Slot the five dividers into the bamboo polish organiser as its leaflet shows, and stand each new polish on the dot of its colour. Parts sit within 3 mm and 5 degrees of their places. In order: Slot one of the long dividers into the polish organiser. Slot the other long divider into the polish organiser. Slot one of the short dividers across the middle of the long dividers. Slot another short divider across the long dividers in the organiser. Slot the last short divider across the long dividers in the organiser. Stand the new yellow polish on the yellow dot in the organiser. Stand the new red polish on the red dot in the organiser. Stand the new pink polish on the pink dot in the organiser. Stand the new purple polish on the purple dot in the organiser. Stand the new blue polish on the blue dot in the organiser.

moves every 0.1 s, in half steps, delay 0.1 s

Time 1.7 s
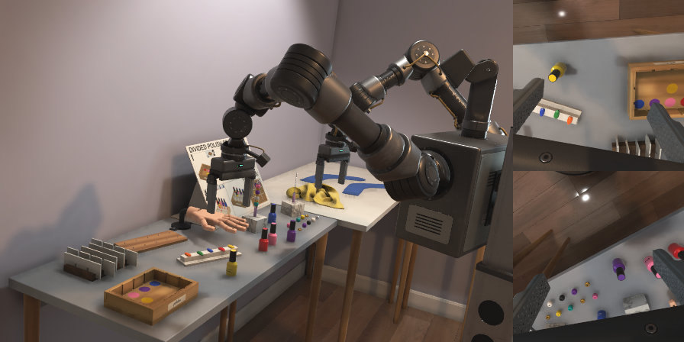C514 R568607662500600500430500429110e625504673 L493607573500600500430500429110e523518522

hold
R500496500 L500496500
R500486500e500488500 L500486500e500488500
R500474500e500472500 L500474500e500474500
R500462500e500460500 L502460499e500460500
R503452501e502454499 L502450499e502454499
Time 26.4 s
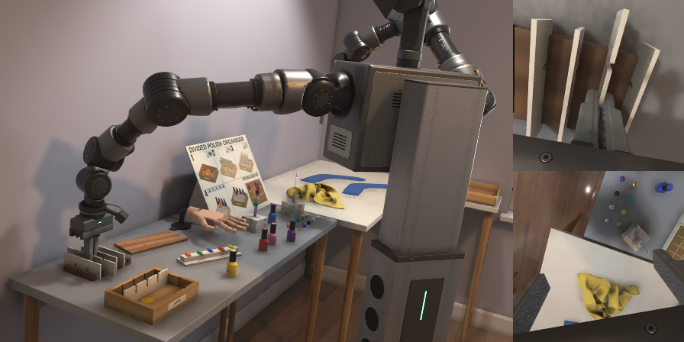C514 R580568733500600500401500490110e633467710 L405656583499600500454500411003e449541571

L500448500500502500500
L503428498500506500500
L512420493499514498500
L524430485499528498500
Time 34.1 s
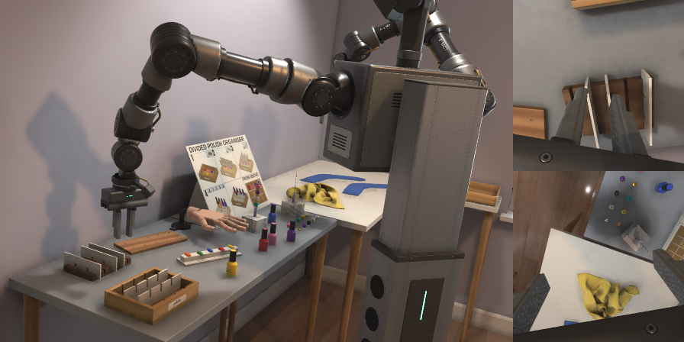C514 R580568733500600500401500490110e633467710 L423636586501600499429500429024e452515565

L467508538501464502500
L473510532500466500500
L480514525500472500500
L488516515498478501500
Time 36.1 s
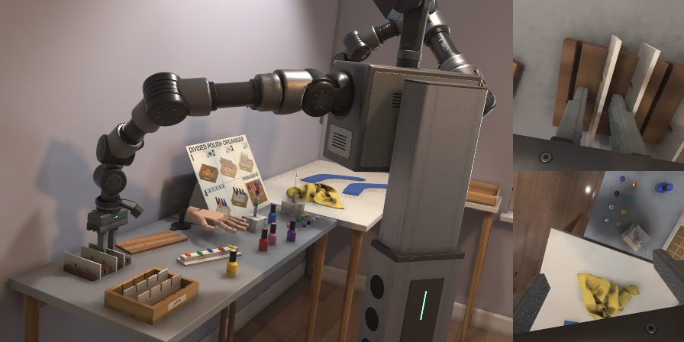C514 R579568734500600500401500490110e633467710 L412656596500600500454500411024e449542572

hold
hold
L500500500500500500476
hold
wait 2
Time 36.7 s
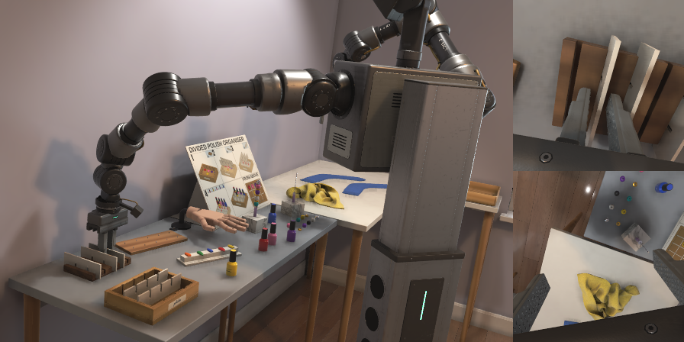C514 R579568733500600500401500490110e633467710 L412656596500600500454500411005e449542572

hold
hold
L500496500
L500480500
L500462500
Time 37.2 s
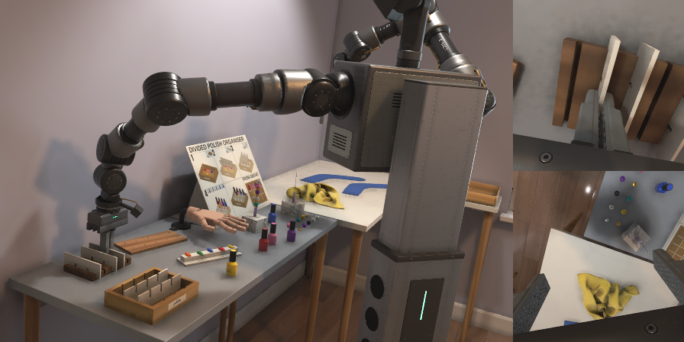C514 R579568733500600500401500490110e633467710 L412655596500600500454500411003e449541571

L502438499
L507422496
L519418478499500498500
L535426459500500496500
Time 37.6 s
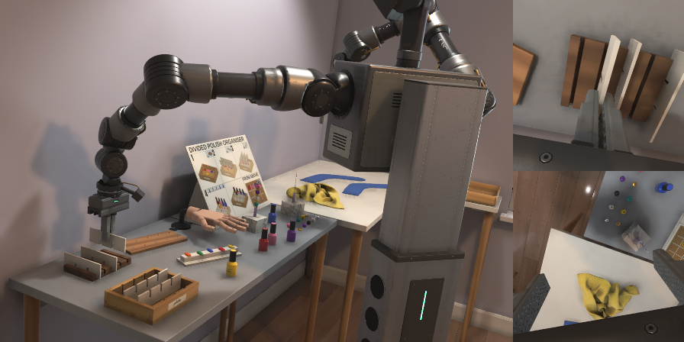C514 R579568734500600500401500490110e633467710 L413640595500600500454499411003e449527568

L553444438500500496500
L568462424498500497500
L576478414497500495500
L576490414e525450472
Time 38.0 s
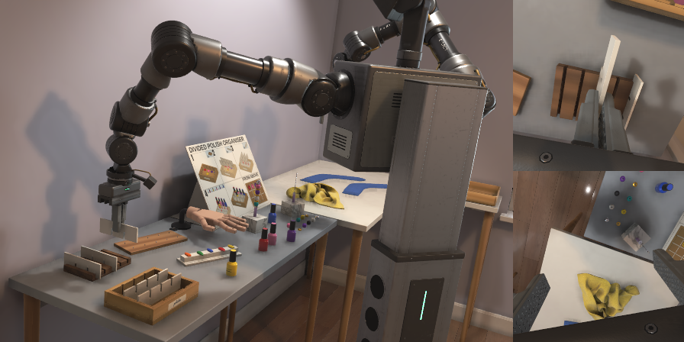C514 R580568733500600500401500490110e633467710 L426632580502600498454499411003e454509563

L575498412500500496500
L574504415500502496500
L573510413498502497500
L572518416498500497500
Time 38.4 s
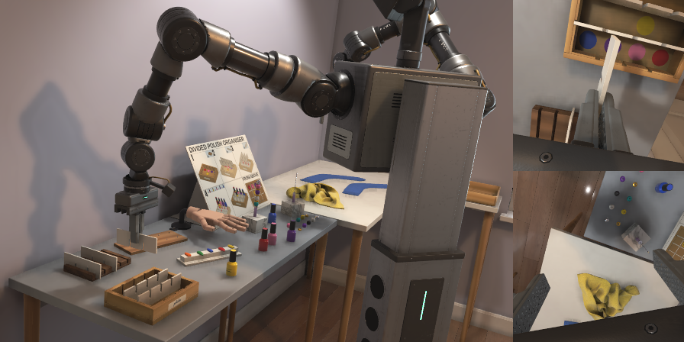C514 R580568733500600500401500490110e633467710 L441632562505600497454500411003e458503559

L563524427498500497500
L554528440
L533532462
L517532482
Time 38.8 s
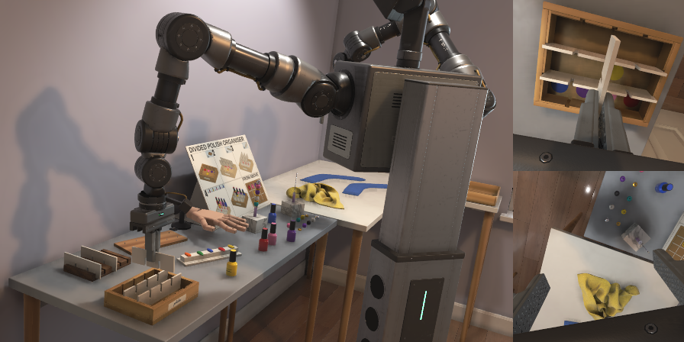C514 R580568733500600500401500490110e633467710 L452638550506600497454500411003e458506557

L506522494
hold
hold
hold
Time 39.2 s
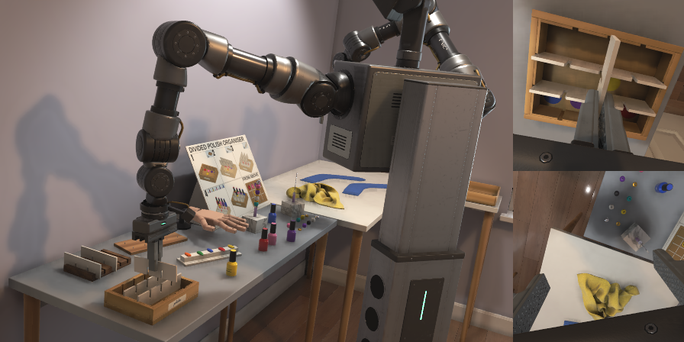C514 R579568734500600500401500490110e633467710 L453641549506600497454500411003e457509557

hold
L498508501501500502500
L497516499
L497518499
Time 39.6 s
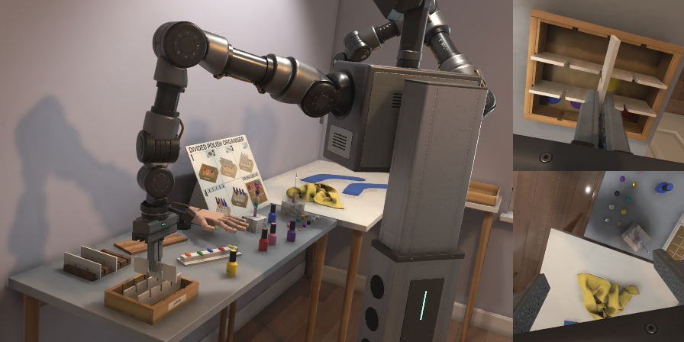C514 R580568733500600500401500490110e633467710 L453642549506600497454500411003e456510557

L498514501
L500512500
L500512500
L500512500
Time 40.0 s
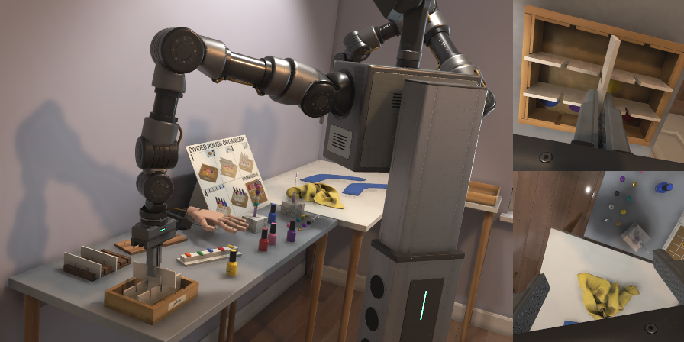C514 R580568733500600500401500490110e633467710 L452645549506600497454500411003e456513558

L500510500
L500508500
L498506501
L498506501
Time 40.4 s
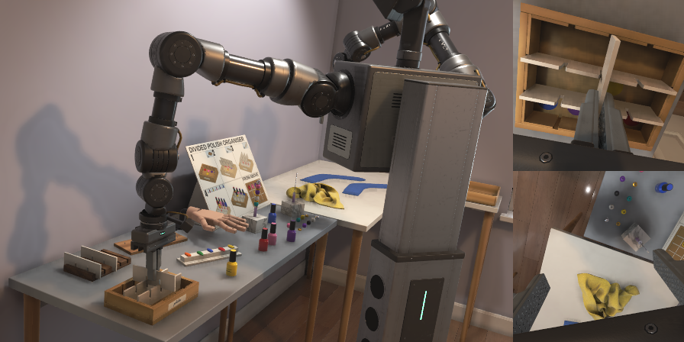C514 R579568733500600500401500490110e633467710 L452647549506600497454500411003e455515558

L498506501
L498508501
L498512501502500503500
L500520500503500508500
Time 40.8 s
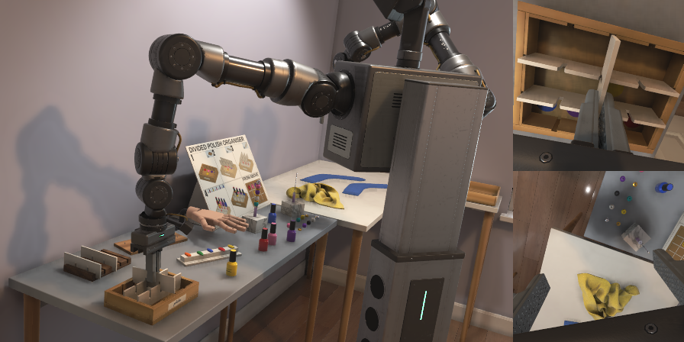C514 R580568733500600500401500490110e633467710 L452649549505600497454500411003e454517558

L500524500504500510500
L502524499504500507500
L502518499503500505500
L502512499
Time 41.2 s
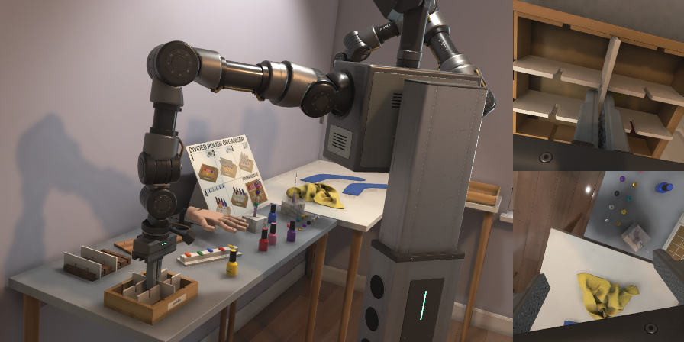C514 R579568733500600500401500490110e633467710 L452654549500600500454500411003e454522559

L502506499
hold
L501502502
hold
hold
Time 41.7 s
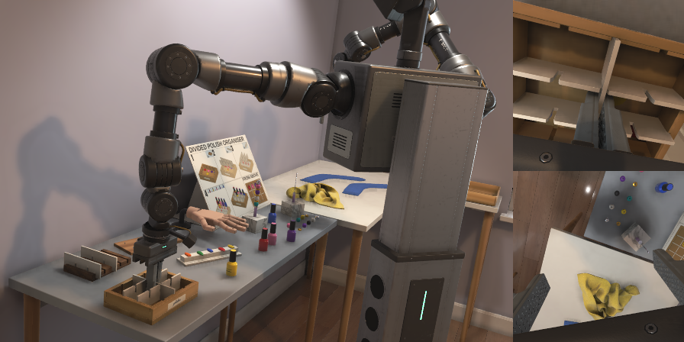C514 R580568733500600500401500490110e633467710 L452654549499600500454499411003e453522559

L500502500500500500521
hold
hold
hold
hold
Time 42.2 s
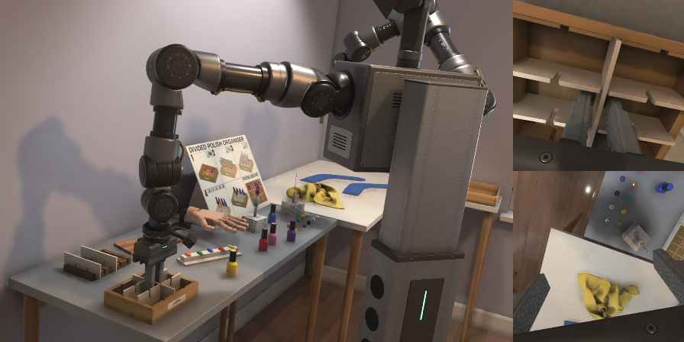C514 R580568733500600500401500490110e633467710 L452655549499600500453499411024e453523559

hold
L501490502
L501472502
L498458501
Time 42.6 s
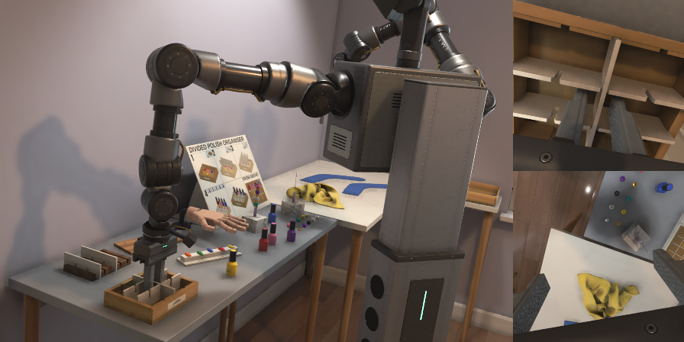C514 R579568733500600500401500490110e633467710 L452652549499600500453499412024e454520559

L496450505
L483450518
L463456535
L444464554
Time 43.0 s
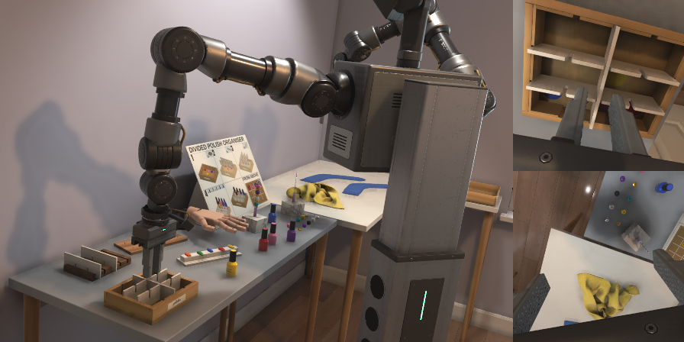C514 R580568733500600500401500490110e633467710 L447642554499600500453499412024e456510557

L431472567502498499500
L424478574
L422482578
L422486578499500498500
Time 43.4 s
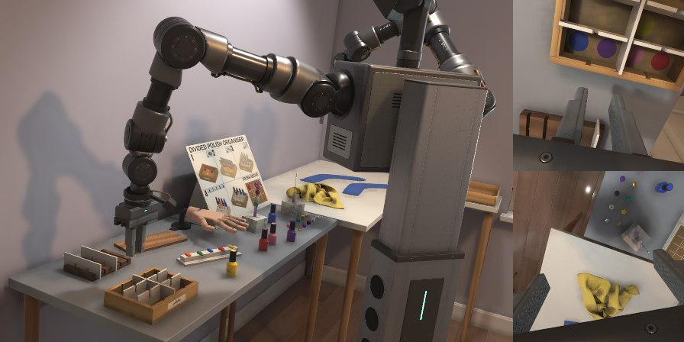C514 R580568733500600500401500490110e633467710 L433638568500600501454500411024e456509559

L421492576
L426500573
L435506565
L449514551
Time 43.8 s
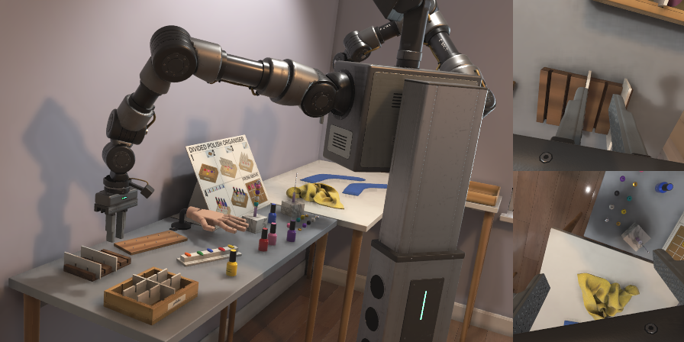C514 R579568734500600500401500490110e633467710 L418637583501600500454500411024e452518564

L465522531
L482520516
L494510506
hold
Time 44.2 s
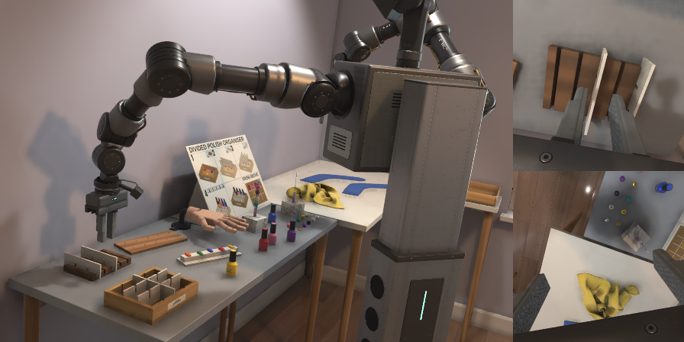C514 R579568733500600500401500490110e633467710 L413641587501600500454500411024e450525566

hold
hold
hold
L489508505
L480520510500498500500
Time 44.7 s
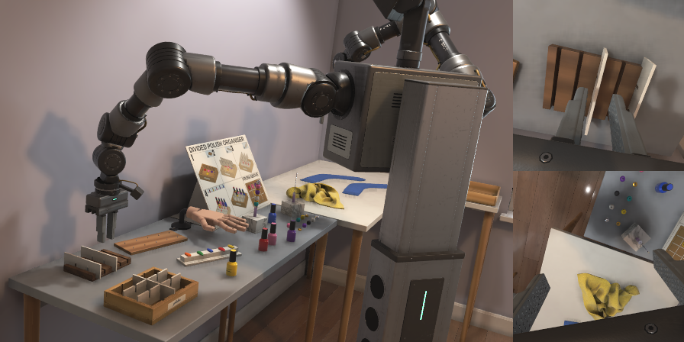C514 R580568733500600500401500490110e633467710 L413641587500600500454500411024e450526566

L478536514
L477546512
L485550507
L495546503
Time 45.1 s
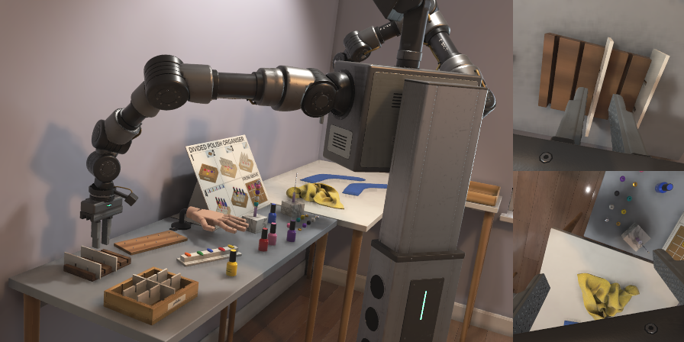C514 R579568734500600500401500490110e633467710 L408648590501600500455500411024e449536570

L500536500499500503500
L502526499
L502514499
hold
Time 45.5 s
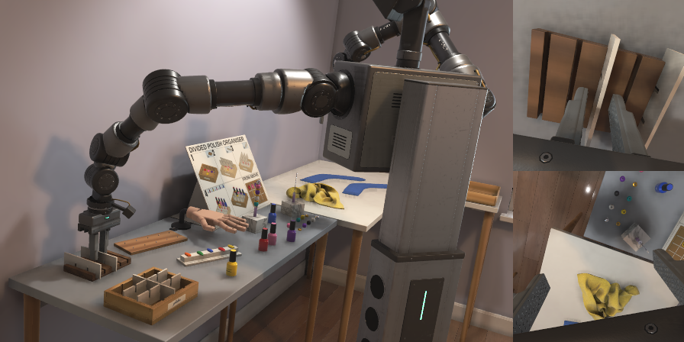C514 R580568733500600500401500490110e633467710 L408656590500600500455500411024e449541571

hold
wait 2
L500500500500500500476
hold
hold
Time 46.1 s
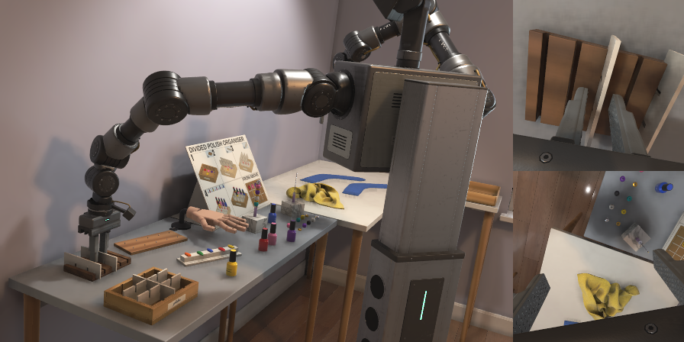C514 R580568733500600500401500490110e633467710 L408656589500600500455500411023e449542571

hold
hold
hold
L500496500
L500482500
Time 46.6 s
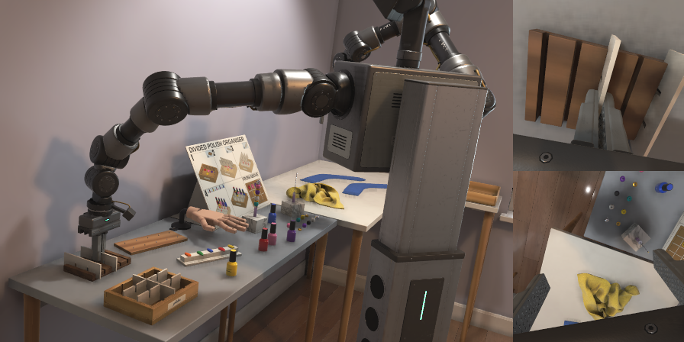C514 R580568733500600500401500490110e633467710 L408656590500600500455500411003e449541571

L500464500
L502440499
L506426498
L519420488499500498500
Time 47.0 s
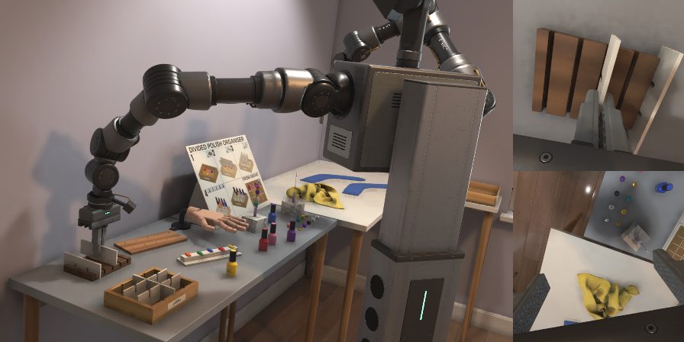C514 R579568733500600500401500490110e633467710 L408645589499600500455500411003e449532569

L537426476498502497500
L561442461500502496500
L579460450500500496500
L591476442500500496500e528432466
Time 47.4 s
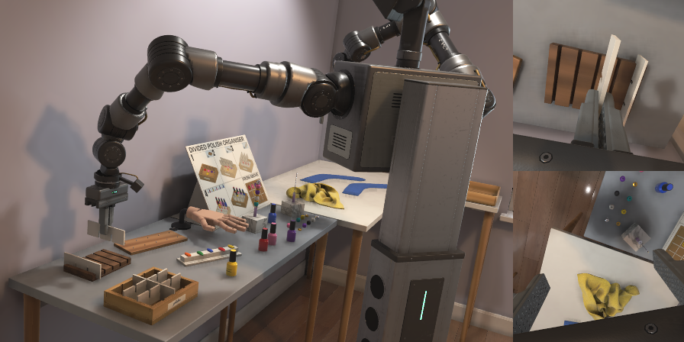C514 R579568734500600499401500490110e633467710 L417634584501600499454499411003e453514563

L593486441498500494500
L593498441
L590506441498500497500
L591512442498502497500
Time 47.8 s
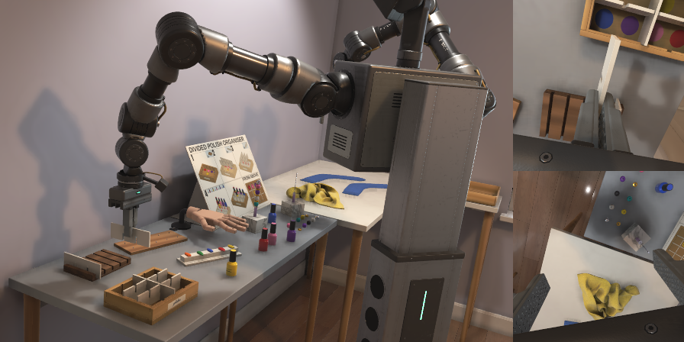C514 R580568733500600500401500490110e633467710 L436632572504600498454500411003e458505558

L590516443498502497500
L579522450
L563528460499500498500
L537534476
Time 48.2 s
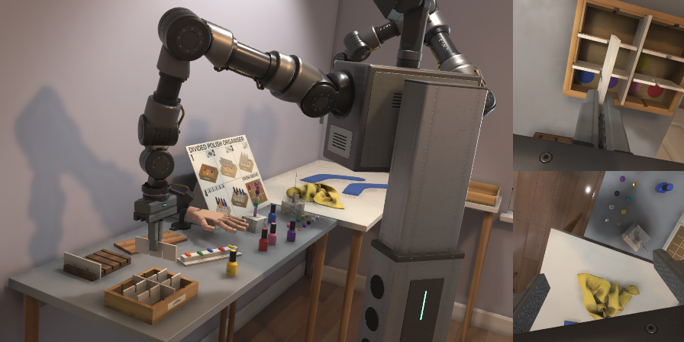C514 R580568733500600500401500490110e633467710 L453636561505600497454499411003e459505556

L519534488
L505522497
hold
hold
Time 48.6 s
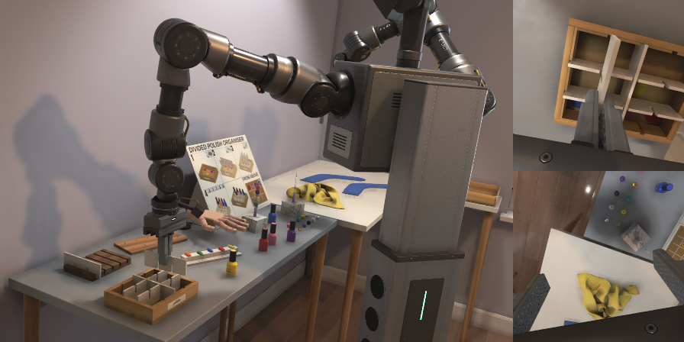C514 R579568733500600500401500490110e633467710 L457641558506600496454500411003e457509556

L502498499
hold
hold
hold
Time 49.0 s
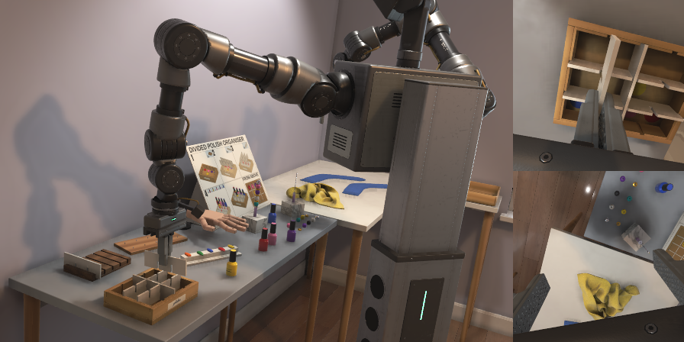C514 R580568733500600500401500490110e633467710 L457641558506600496454499411003e457509556

L498508501
L498516501502500499500
L498518501
L500514500
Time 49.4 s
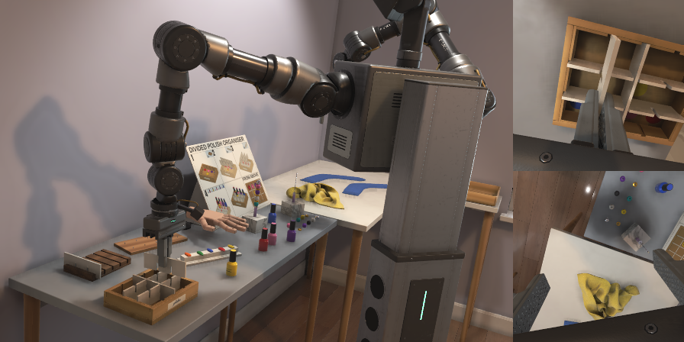C514 R580568733500600500401500490110e633467710 L457643558506600497454500411003e457511557

L500512500
L500512500
L500510500
L500510500
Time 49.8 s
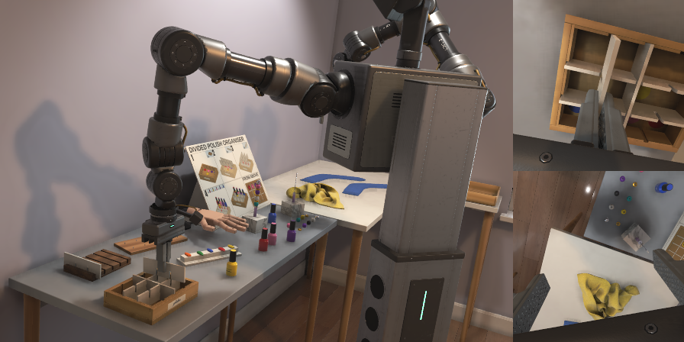C514 R580568733500600500401500490110e633467710 L457646558506600497454500411003e456514557

L500508500
L498508501
L498506501
L498506501
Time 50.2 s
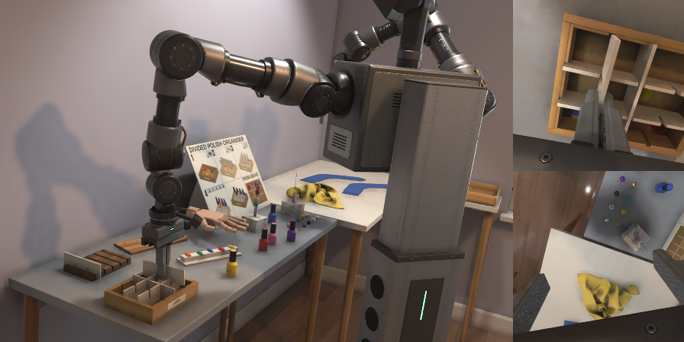C514 R580568733500600500401500490110e633467710 L456648558507600497454500411003e455515558

L498508501501500502500
L498512501502500503500
L498520501502500506500
L500524500503500508500
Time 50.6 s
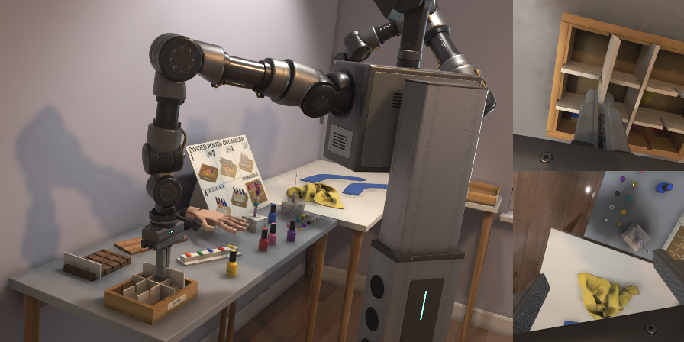C514 R580568733500600500401500490110e633467710 L456650558504600498454500411003e455518558

L502524499504500507500
L502518499503500505500
L502512499
L502506499499500503500
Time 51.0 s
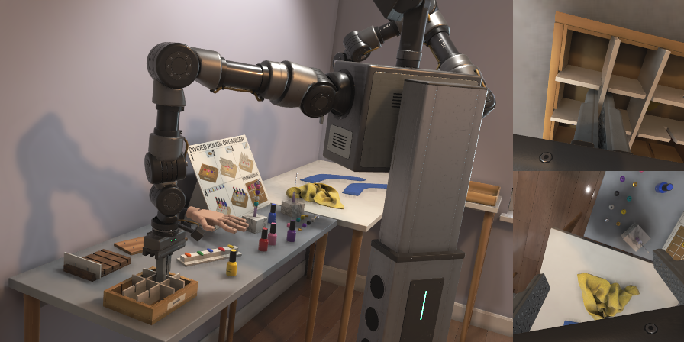C514 R579568733500600500401500490110e633467710 L456654558500600500454500411003e454522559

hold
hold
hold
L500504500502500499521
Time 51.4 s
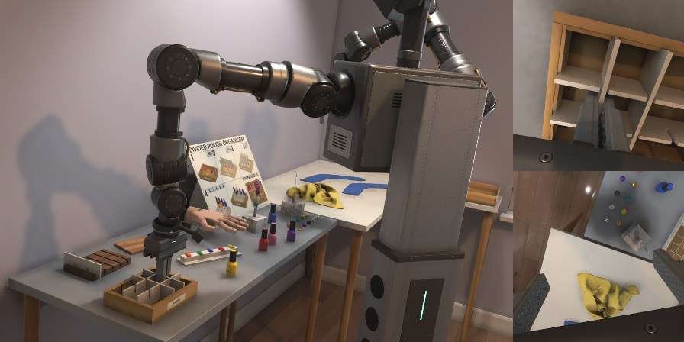C514 R580568734500600500401500490110e633467710 L456655558500600500454500411003e453522559

hold
hold
hold
L500500500
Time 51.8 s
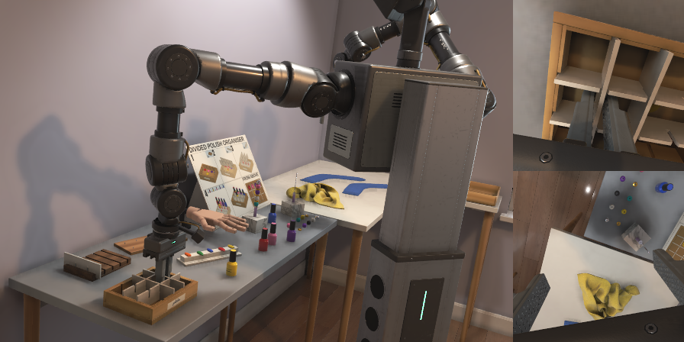C514 R579568733500600500401500490110e633467710 L456655558500600500454500411024e453522559

hold
L502494499
L502482499
L500466500
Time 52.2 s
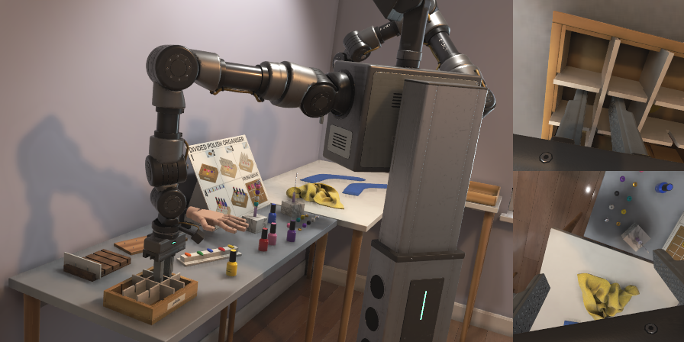C514 R580568733500600500401500490110e633467710 L457654558500600500454500411024e454521559

L497454502
L489450505
L467452511
L441458519
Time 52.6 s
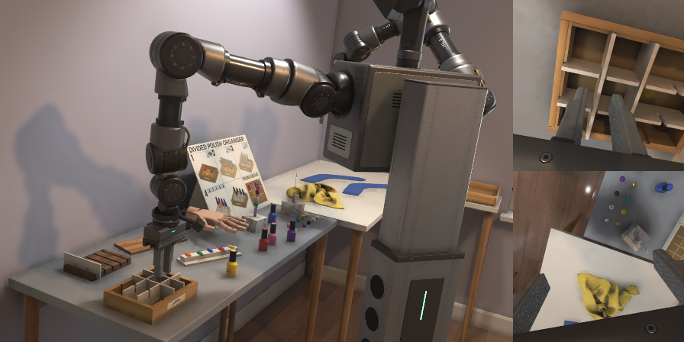C514 R580568733500600500401500490110e633467710 L455645559500600500454500411024e457511557

L418468524
L404474528
L399480531
L397484532
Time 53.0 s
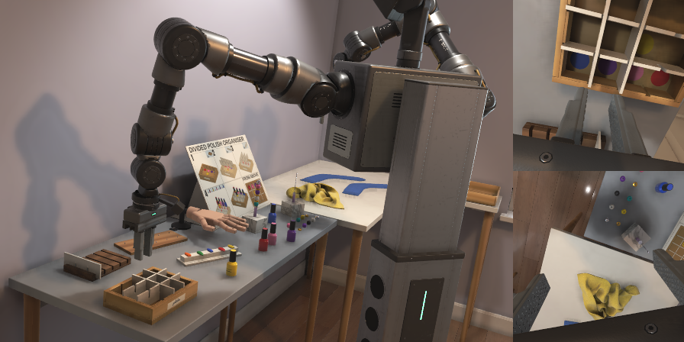C514 R580568733500600500401500490110e633467710 L437638564500600500454501411024e457509558

L399490531
L399494531
L409504529
L425510524500498500500
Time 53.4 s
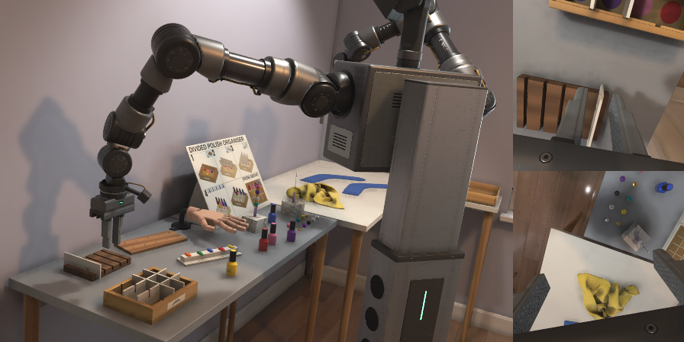C514 R580568733500600500401500490110e633467710 L414637571501600501454501411024e453517562

L449518516
L468522509
L486516504
hold
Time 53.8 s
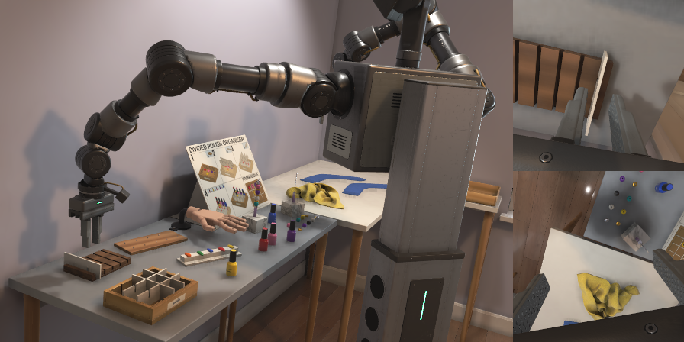C514 R579568733500600500401500490110e633467710 L406641573501600501454501411024e451525565

hold
hold
hold
L490508506
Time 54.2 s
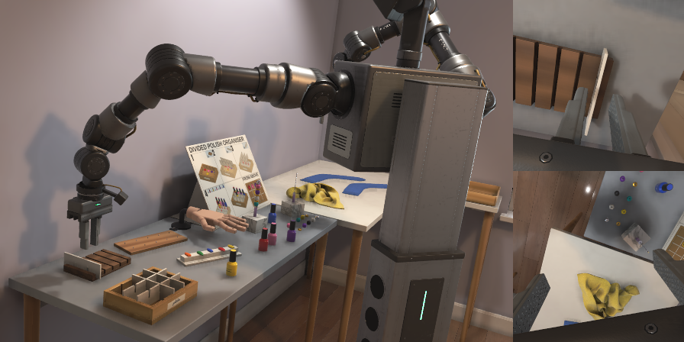C514 R580568733500600500401500490110e633467710 L406641574501600501454501411024e451525565

L480520510498500501500
L475536513
L477546512
L486548509
